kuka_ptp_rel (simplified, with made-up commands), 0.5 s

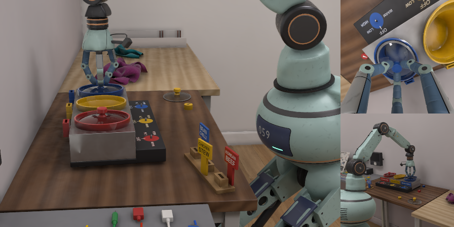R joints 32 28 92 8 51 -49, 436 -282 124, 0 0 -100, 97 22 0, 19, tips 0 -18 146, 15 8 146, -15 9 146. Torso joints 152. Base. Camera 833 955 456, -43 -85 -32, -89 45 0

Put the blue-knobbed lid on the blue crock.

PTP_REL {A1 0.44, A2 -0.85, A3 0.38, A4 0.05, A5 0.50, A6 -0.42}
GRIP(42.4)
SET_thumb({thumb_x 0.0, thumb_y -13.3, thumb_z 1.0})
SET_index({index_x 13.8, index_y 8.4, index_z 1.6})
SET_middle({middle_x -13.3, middle_y 8.2, middle_z 1.4})
